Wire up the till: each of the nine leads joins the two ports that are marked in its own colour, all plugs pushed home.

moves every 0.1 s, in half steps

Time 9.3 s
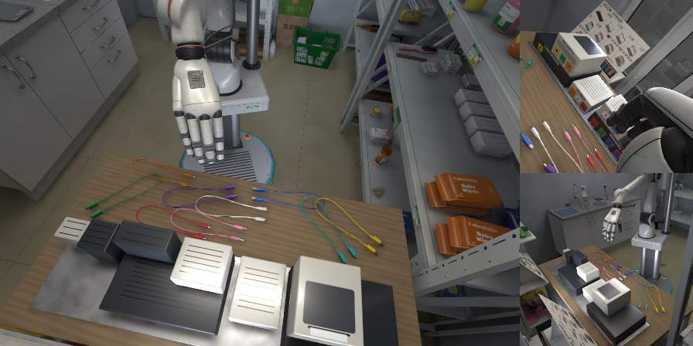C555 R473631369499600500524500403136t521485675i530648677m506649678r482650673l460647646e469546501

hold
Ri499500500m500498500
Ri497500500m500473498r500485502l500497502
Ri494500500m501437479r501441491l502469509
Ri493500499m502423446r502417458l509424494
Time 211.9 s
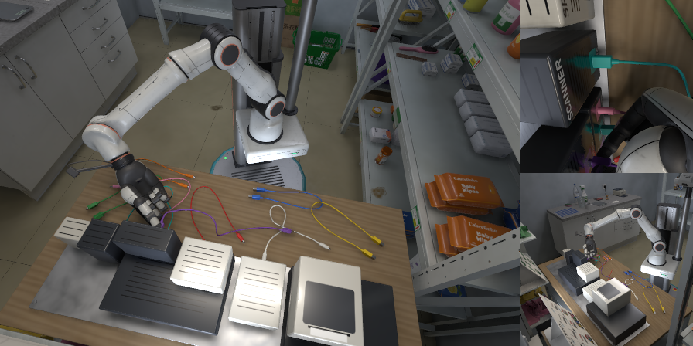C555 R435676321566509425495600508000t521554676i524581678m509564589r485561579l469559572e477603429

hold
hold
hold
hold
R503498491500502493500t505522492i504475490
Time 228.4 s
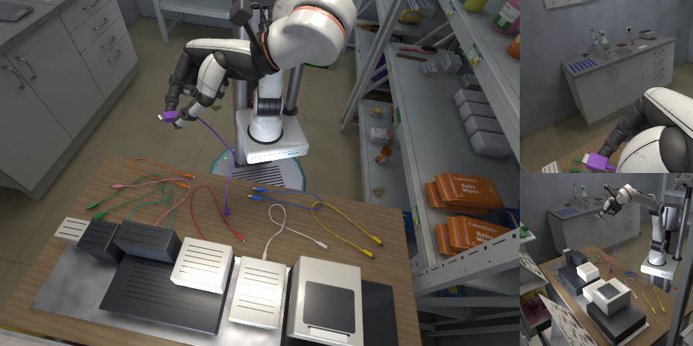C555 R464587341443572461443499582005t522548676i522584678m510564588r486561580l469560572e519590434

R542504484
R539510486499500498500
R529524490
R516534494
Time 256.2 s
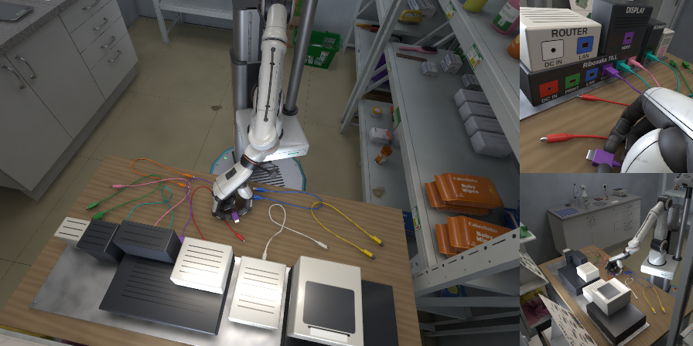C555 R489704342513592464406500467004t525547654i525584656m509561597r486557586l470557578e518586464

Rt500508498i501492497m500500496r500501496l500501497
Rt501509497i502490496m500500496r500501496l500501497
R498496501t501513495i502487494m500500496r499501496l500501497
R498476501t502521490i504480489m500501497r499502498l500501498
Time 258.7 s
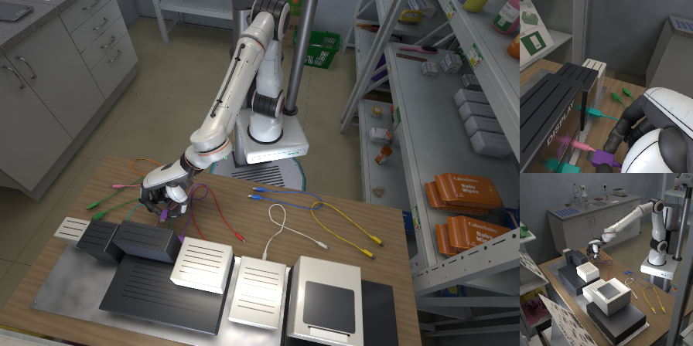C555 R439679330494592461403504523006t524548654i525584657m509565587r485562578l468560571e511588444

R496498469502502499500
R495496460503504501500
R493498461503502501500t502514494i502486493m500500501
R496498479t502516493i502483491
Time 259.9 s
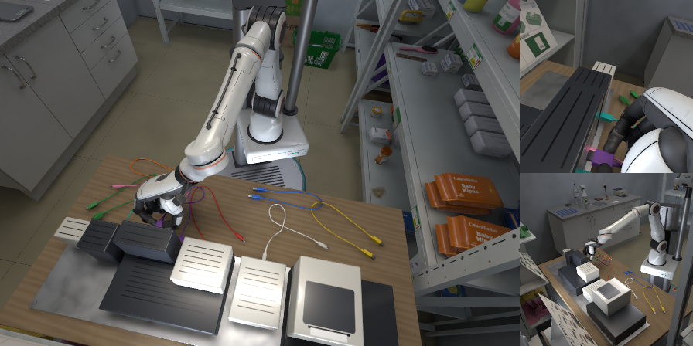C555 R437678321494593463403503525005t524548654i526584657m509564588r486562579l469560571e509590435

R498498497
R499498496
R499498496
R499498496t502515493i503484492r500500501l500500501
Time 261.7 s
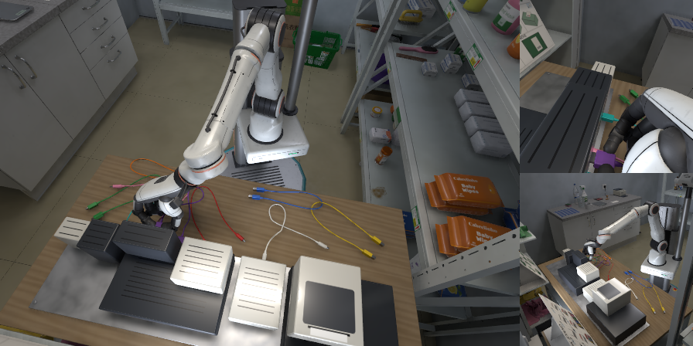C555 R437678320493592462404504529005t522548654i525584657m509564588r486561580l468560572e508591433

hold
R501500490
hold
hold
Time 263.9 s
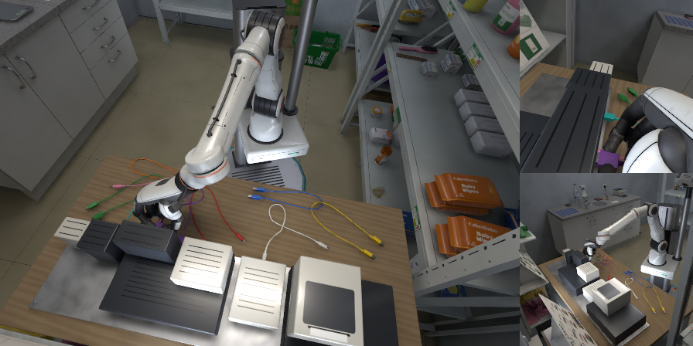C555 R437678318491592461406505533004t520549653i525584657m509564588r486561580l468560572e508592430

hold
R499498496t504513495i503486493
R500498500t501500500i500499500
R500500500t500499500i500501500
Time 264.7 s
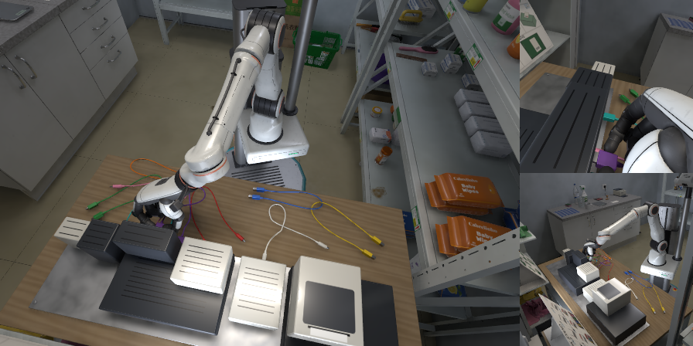C555 R437679319492592462404504529009t520545653i525587657m509564588r486561580l468560572e508591432

R503502512502492499500t502496500i499504499m500499508r500498504l500498503
R503498508502496499500t503498501m500501510r500497509l501499506
R501498504m500500509r500500506l501499504
Rm500499507r500499504l502497505
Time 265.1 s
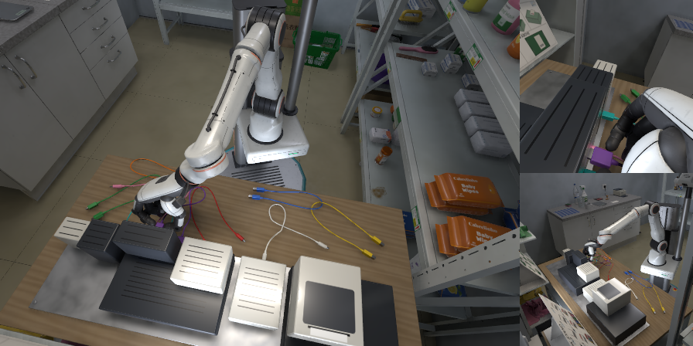C555 R437679321494593463403504525014t523542654i524591656m509563600r486558588l469557578e508591434

Rm499498505r500500503l501498505
Rt501503500i500497500m499499503r500499505l501499506
Rt501505500i501495500
hold
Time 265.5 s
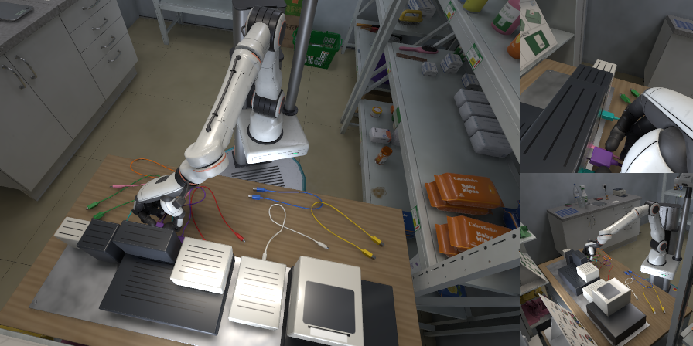C555 R437679321494593463403504526009t524545654i525589657m508561605r486557593l470555585e508591434

Rt500503500i500495500m500501501
Rt500497500i500495500
Rt500498500i500499500
Rt501508496i502491495m500500498r500500498l500501498
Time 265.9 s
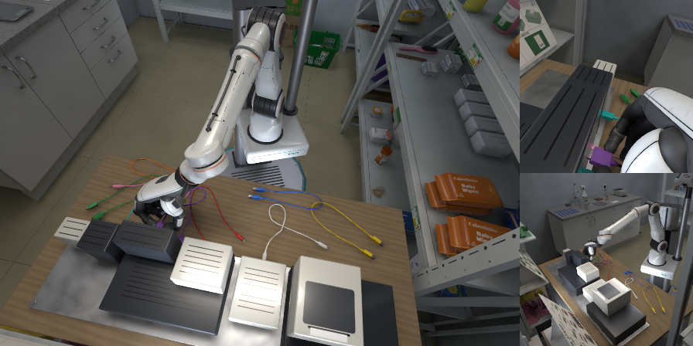C555 R437679321494593463403504526008t524544655i525586657m509562605r486557594l470555585e508591434

R501498502t502520491i503482489m500500495r500500496l501500496
Rt503526487i505476485r500500496l501501496
Rt503524488i505478487m500500495r500500496l501501496
Rt503525488i505476487m500500496r500500496l501501496
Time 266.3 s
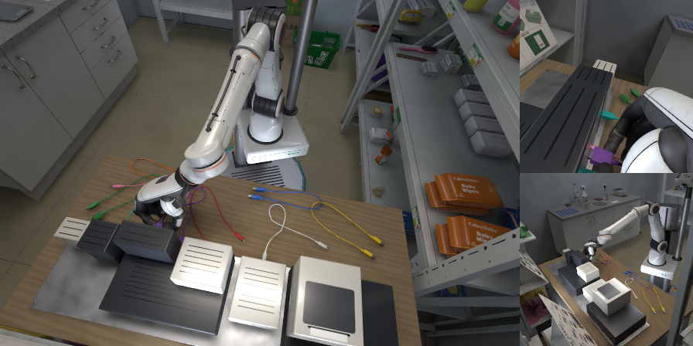C555 R437680321494593463403504526003t525548653i526584655m509562600r486557589l470556580e508591434

R501496497503500501500m500500496r500500496
R501496494506500498500i505476486m500500496r500501496l500501497
R501496490506502498500m500500496r499501496l500501497
R499496488506502498500m500500496r499501496l500501497
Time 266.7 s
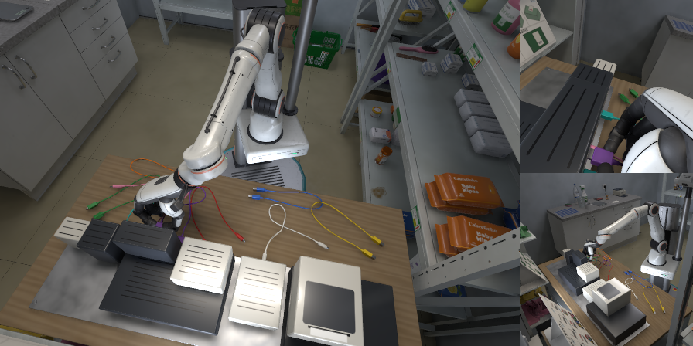C555 R437679321494594466404504527003t523549653i526584656m509562594r486558584l470557576e508591432

Rm500501496r499501496l500501497
hold
R502498492t506524488m500502498r500502498l500501498
hold
hold
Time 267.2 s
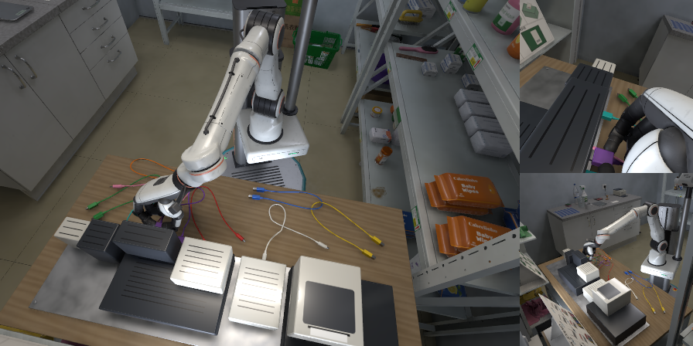C555 R437679320494594468404504527004t522549653i526584656m509564590r486560580l469559572e507592431

R502498489500502493500
R501498487500504486500
R501500487499502484500
R501498487498502487500
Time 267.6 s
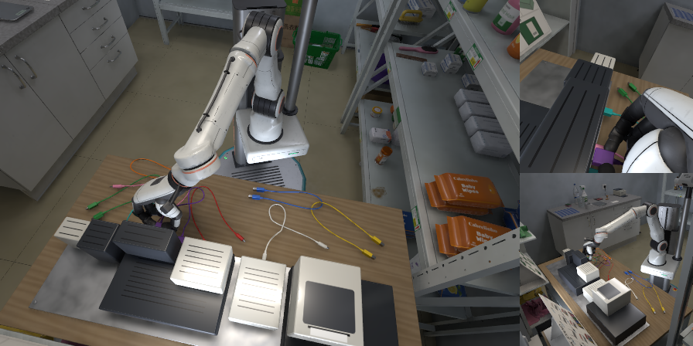C555 R437679320500595467405510530004t522549653i526584655m509564590r486560580l469559572e506592430

R501498487502502503500
R504498488504500521500
R506500487503498519500
hold
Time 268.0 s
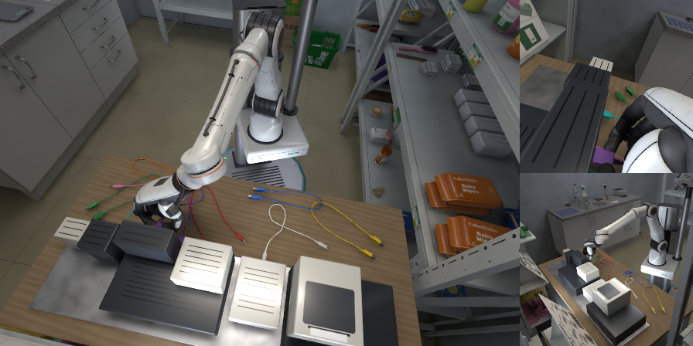C555 R437679320493595468405504531004t522549653i526584655m509564590r486560580l469559572e507593429

hold
hold
R501500487503500508500
R501500487503500515500
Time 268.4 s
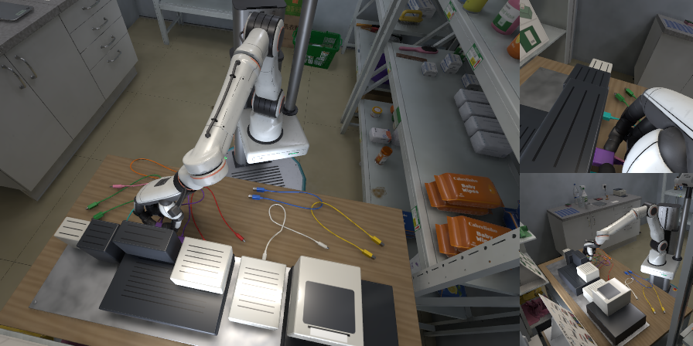C555 R437679320493595468405503531004t522549653i526584655m509564590r486560580l469559572e507593429

R502500484502500518500
R502500484503500515500
R500500486501500497500
R498500487497498481500
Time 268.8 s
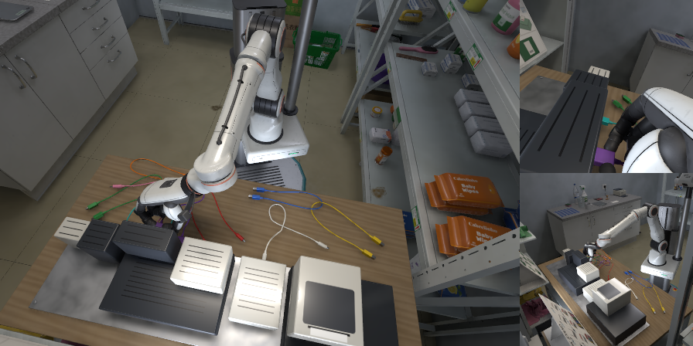C555 R437679320485594469406496533004t521549653i525584656m509564590r486560580l469559572e508593428

R498500487498498482500
hold
hold
R498500487498498494500
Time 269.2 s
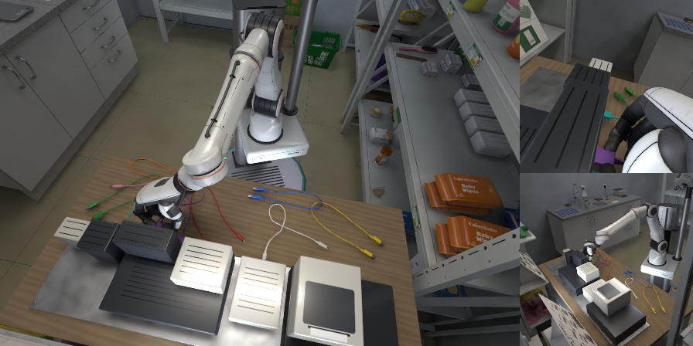C555 R437679320493594468405504532004t521549653i525584656m509564590r486560580l469559572e507593429

R498500487498498487500
R498498487498498482500
R499500484498498487500
R500498486501498504500
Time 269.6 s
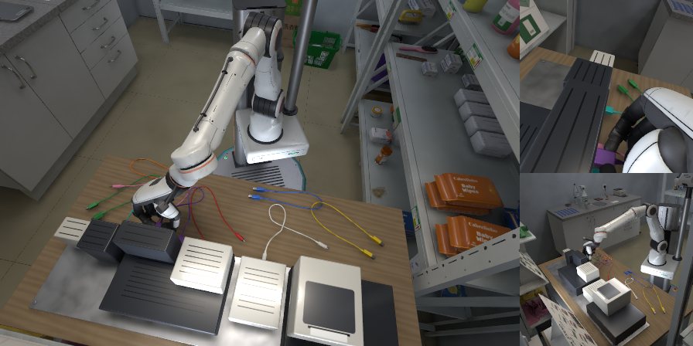C555 R437679319502594465406514532003t520549653i526584655m509564590r486560580l469559572e506593429

R503498486504498521500
R503500486505500518500
hold
R500500486501498502500
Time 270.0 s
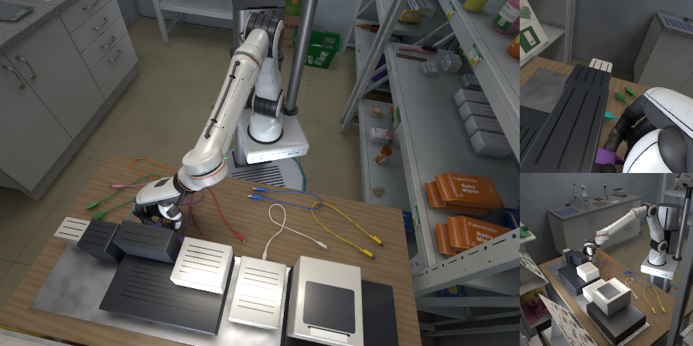C555 R437679319492594467406504533003t520549653i526584655m509564590r486560580l469559572e507593429

hold
hold
R501500487501500509500
R503500486503500515500
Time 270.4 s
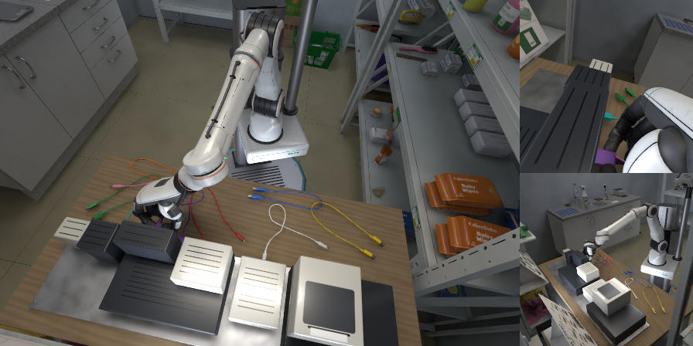C555 R437679319491594467405502532003t520549652i526584655m509564590r486560580l469559572e507593429

R502500484502502518500
R502500484503502515500
R500500486501500497500
R497500485497498481500
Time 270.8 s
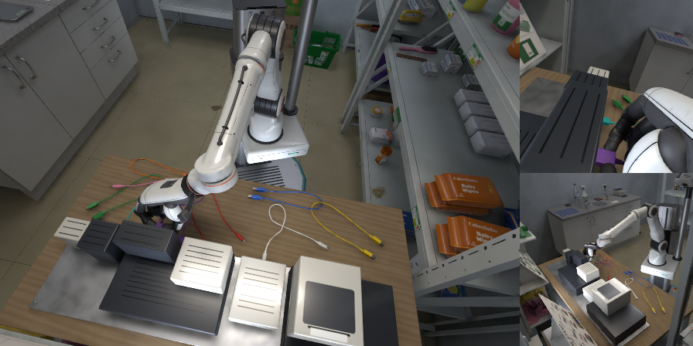C555 R437679319485593468406496534004t520550652i525585656m509564590r486560580l469559572e508593428

R497500485496498483500
hold
hold
hold
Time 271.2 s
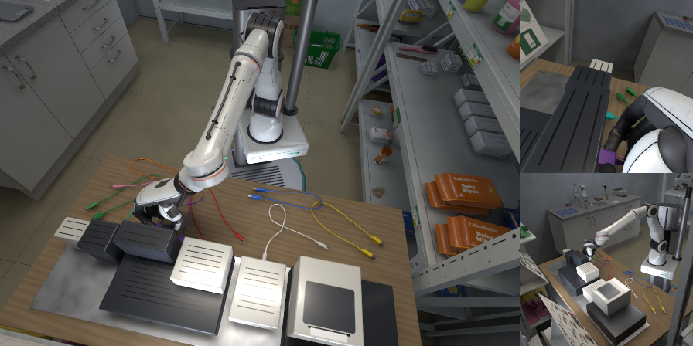C555 R437679318492594466406504533003t520549653i526584656m509564590r486560580l469559572e507593429

R501498494t506518492i504481490r500501499
R502498499t502506497i501493497r500501500
R502498499t499499500i499500500r500499500
Rt499499500i498501500r500499500
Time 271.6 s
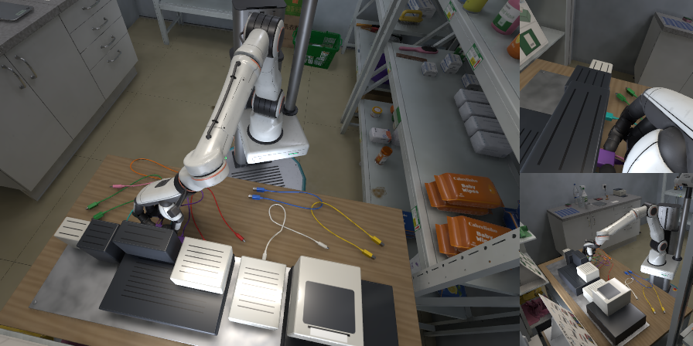C555 R437679318492594466406504533005t520548653i526585656m509564590r486560580l469559572e507593429

Rt500498500i500501500
R502500499502500499500t501498500i500501500
Rt501494501i499505500m500499502r500500502l500499502
Rt502495501i499506499m500499508r500499505
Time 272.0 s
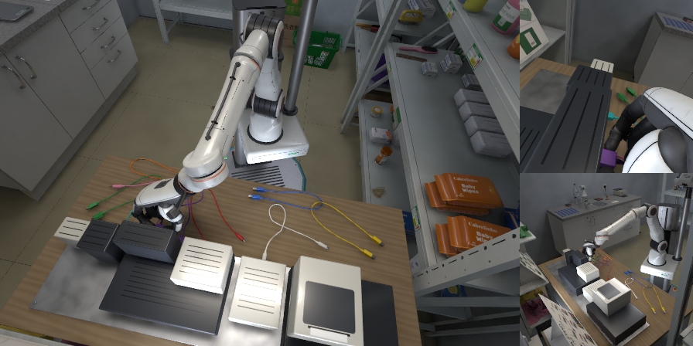C555 R437679318492594467406504533012t521544653i525590656m509563591r486559581l469558573e507593428

Rt503496501i499505500m500497510l501498507
Ri499502500m500499510r500498509l501498505
Ri500500501m500500507
Ri500499500m500501505r499499506l501498504
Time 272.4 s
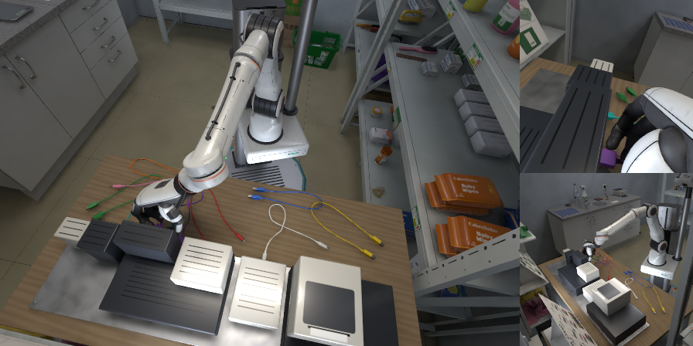C555 R437679318492594467406504533015t524541654i524593657m509562603r486557590l469556579e507593428

R499498503l501498504
Rm500500502r500500503
R499498503l500500502
R501498504l500501502
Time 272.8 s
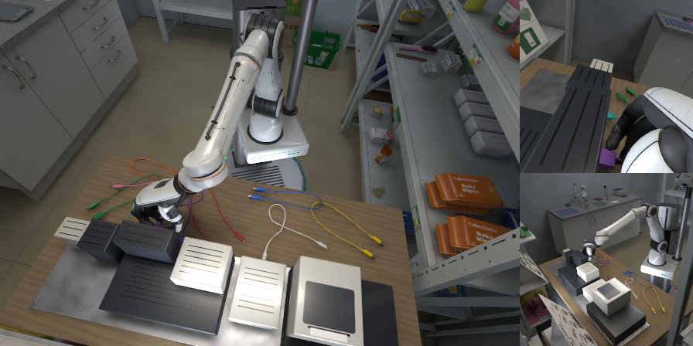C555 R437679318492594467406504533015t524541654i524593656m509562605r486557594l470554583e507593428

hold
hold
hold
R503478515i500499500
R508460533500498500500t501506499i501494498m500500498r500500498l500501499
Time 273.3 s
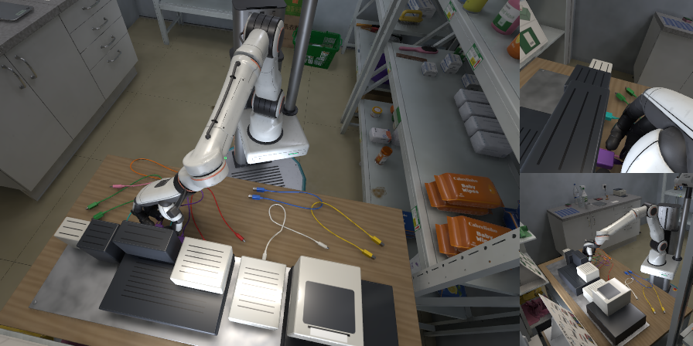C555 R437678319492594467406504533015t524541654i524593656m509562605r486557594l470555584e508592430

R521456549498488501500t501502500i500498500m500500501r499500500l501500500
R534468554498478501500t501504499i501496499m500501500
R543486546498470501500t501512496i502488495m500500497r500501497l501500498
R548506533500468500500t500498501i500500501m500500501r500500501l500500501
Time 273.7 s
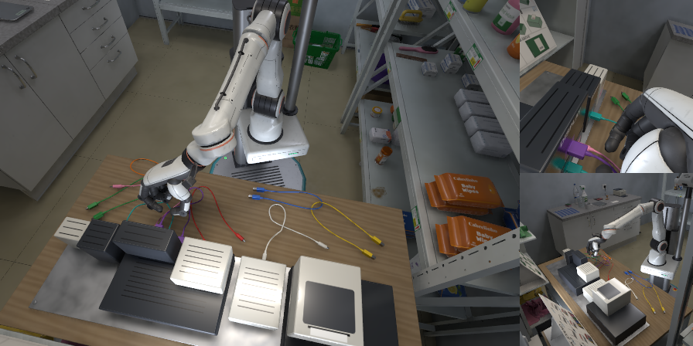C555 R442671328495593465403503522009t525545653i525589656m509562605r485557593l470555584e513588446

R548516521500466500500t501505499i501494499m500500499r500500499l500500499
R548516514497466499500t500494503i499506503m500500503r500500502l500500502
R544514512497466499500m500500501
R543512510498466501500
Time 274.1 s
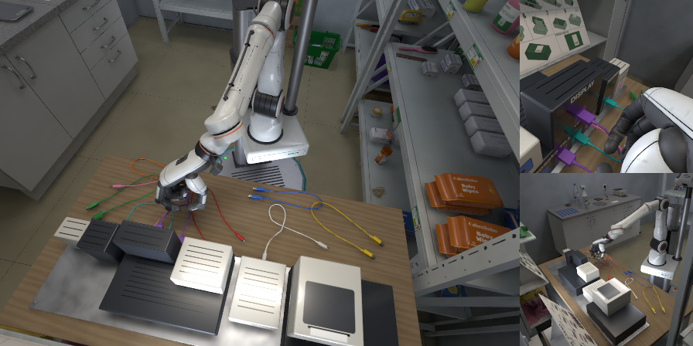C555 R455675333505593464400503493006t525547654i526587656m509562605r486557593l470555585e517586457

R542512508500466500500
R543512507499466498500t499499500
R542514505499466498500
R544514504497466499500
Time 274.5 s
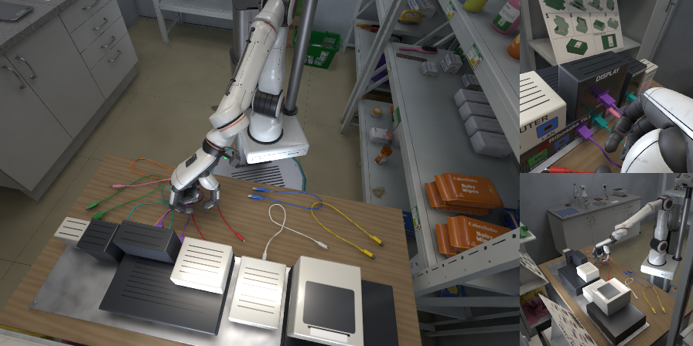C555 R463677334512593465404502471009t524545655i525588656m509562605r486557594l470556585e519586464

R544514504497466499500
R544514504497466499500
R544516502499466498500
R545520499499466498500
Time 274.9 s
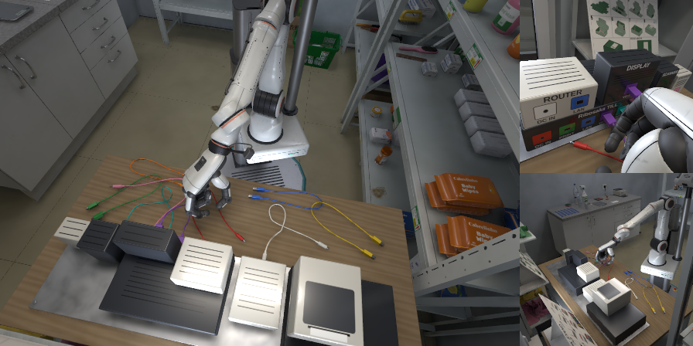C555 R475681335521593469416501445009t524544655i525588656m509562605r486557594l470556585e521587468

R545524496496466498500
R545530492496466498500
R538534484497470499500
R529540483499474498500
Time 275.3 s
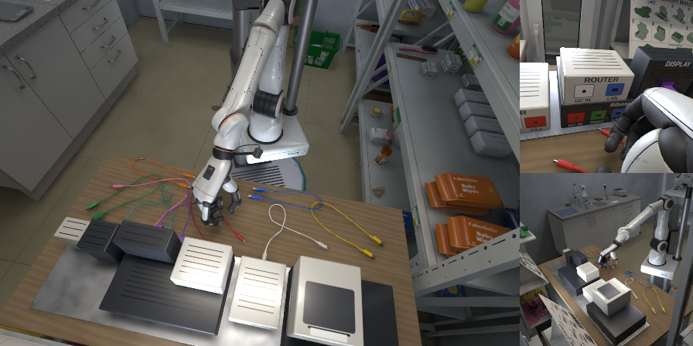C555 R484688334528593474432500427009t524544655i525588656m509562605r486557594l470556585e520587465

R516540487498484497500
R506534494498494497500
R502518499
hold
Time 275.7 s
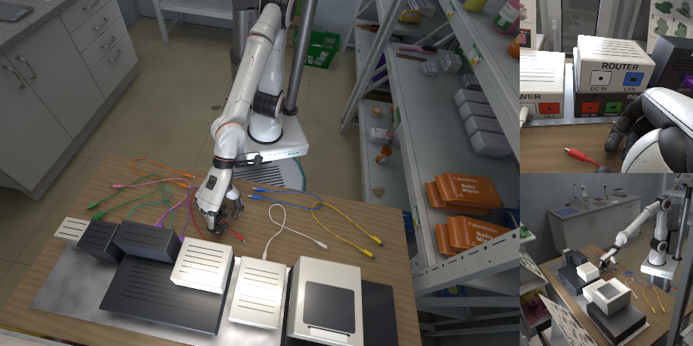C555 R486695332530592476438500422009t524544655i525588656m509562605r486557594l470556585e518586460

R500500500500500500500
hold
hold
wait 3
R502500499
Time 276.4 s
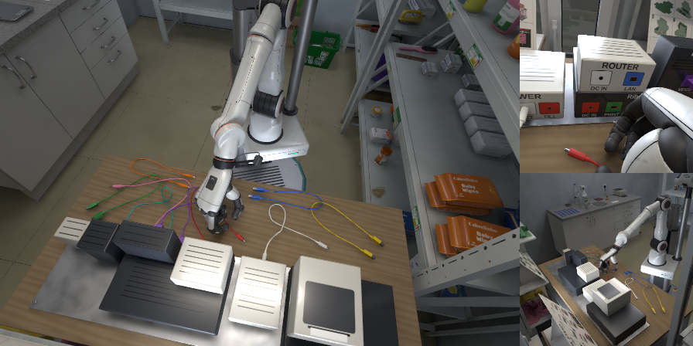C555 R486695332530592476438500422009t524544655i525588656m509562605r486557594l470556585e518586460

hold
hold
R500498500
hold
R507500493
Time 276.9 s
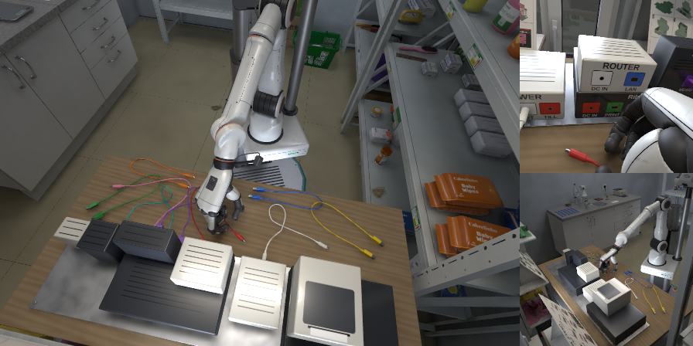C555 R486695332530592476437500422009t524544655i525588656m509562605r486557594l470556585e517586460

R518502481
R528508469500502500500
R533518463
R526528471500502500500
